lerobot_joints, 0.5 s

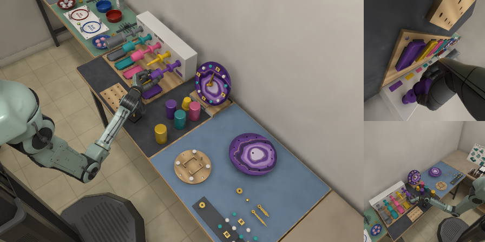R joints -22 6 100 26 -31 -132, 692 269 114, 100 1 0, -1 94 -34, 36, tips 19 28 148, 31 83 150, 7 84 149, -13 52 67. Torso joints 604. Base. Camera 131 -615 1210, 36 44 -82, 78 -63 1
{"j1.pos": -22.3, "j2.pos": 5.8, "j3.pos": 99.8, "j4.pos": 26.4, "j5.pos": -30.9, "j6.pos": -131.8, "grip.pos": 31, "thumb_x.pos": 19.3, "thumb_y.pos": 28.1, "thumb_z.pos": 148.0, "index_x.pos": 31.4, "index_y.pos": 82.8, "index_z.pos": 149.5, "middle_x.pos": 6.7, "middle_y.pos": 84.1, "middle_z.pos": 148.9, "ring_x.pos": -13.4, "ring_y.pos": 52.1, "ring_z.pos": 67.2, "t1.pos": 604.0, "forward.pos": 0.0, "left.pos": 0.0, "turn_left.pos": 0.0}

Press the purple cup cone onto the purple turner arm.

{"j1.pos": -21.4, "j2.pos": 8.3, "j3.pos": 96.9, "j4.pos": 27.7, "j5.pos": -30.9, "j6.pos": -133.1, "grip.pos": 19, "thumb_x.pos": 25.2, "thumb_y.pos": 76.1, "thumb_z.pos": 128.0, "index_x.pos": 27.8, "index_y.pos": 56.9, "index_z.pos": 140.8, "middle_x.pos": 6.6, "middle_y.pos": 60.4, "middle_z.pos": 139.4, "ring_x.pos": -13.4, "ring_y.pos": 52.1, "ring_z.pos": 67.2, "t1.pos": 604.0, "forward.pos": 0.0, "left.pos": 0.0, "turn_left.pos": 0.0}
